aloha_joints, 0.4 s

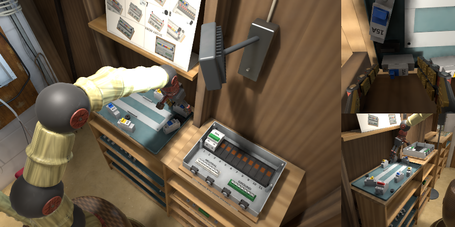R joints 2 6 26 91 -1 37 3, 672 -23 60, 34 -2 -94, 7 100 0, 87. Torso joints 14. Base. Camera 65 -386 919, 51 35 -79, 55 -84 -1
[0.032, 0.102, 0.455, 1.594, -0.020, 0.644, 0.050, 0.66, 0.014, 0.000, 0.000, 0.000]

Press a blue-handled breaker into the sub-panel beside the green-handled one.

[0.032, 0.126, 0.470, 1.586, -0.022, 0.609, 0.051, 0.66, 0.014, 0.000, 0.000, 0.000]
